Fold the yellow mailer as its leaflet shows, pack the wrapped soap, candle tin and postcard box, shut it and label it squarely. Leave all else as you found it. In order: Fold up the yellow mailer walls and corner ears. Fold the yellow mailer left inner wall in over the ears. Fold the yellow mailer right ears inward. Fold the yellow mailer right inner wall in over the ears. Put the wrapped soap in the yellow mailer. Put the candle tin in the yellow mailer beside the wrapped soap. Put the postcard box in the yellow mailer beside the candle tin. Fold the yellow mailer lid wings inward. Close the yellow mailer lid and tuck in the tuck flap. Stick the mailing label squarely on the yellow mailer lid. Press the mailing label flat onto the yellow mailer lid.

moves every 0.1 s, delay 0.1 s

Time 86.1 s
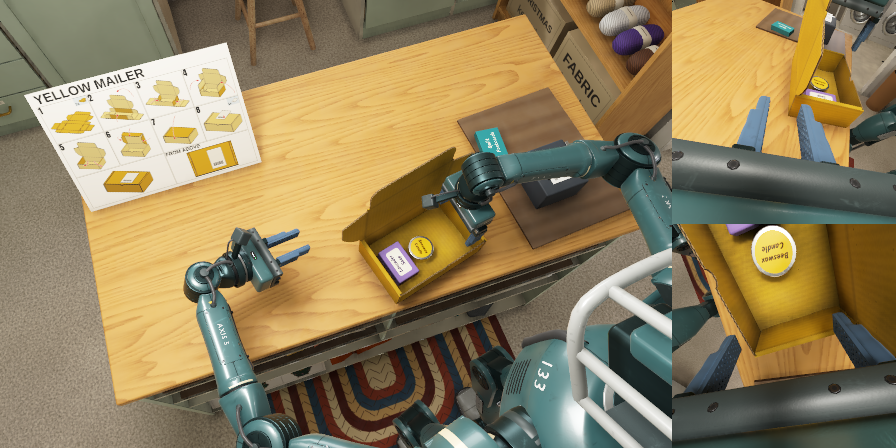C568 R573756361500600500461500592097e648712371 L485746343579534551554499416030e476723248

R545493541500507500500e547490495
R539501547499507500500e538495493
R532509551499506500500e525497494
R525516555500505499500
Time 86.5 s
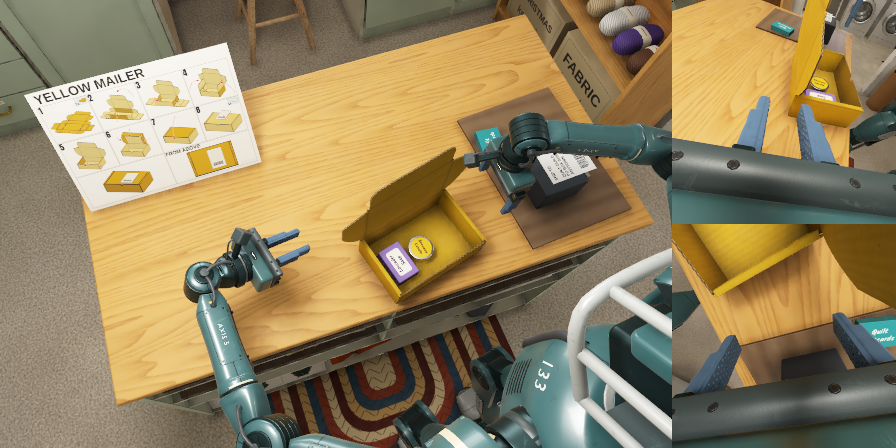C568 R589755379499600499469500595097e665709369 L485746343579534551554499416030e476723248

R518521556501505499500
R512526557501504500500
R507529556501503500500
R503532555
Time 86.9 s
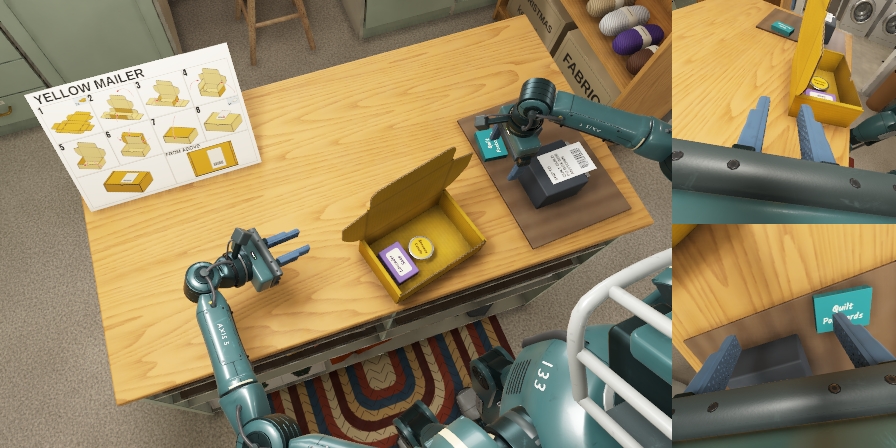C568 R596766406500600499476501597097e662712369 L485746343579534551554499416030e476723248

R501528546
R500516525
hold
hold
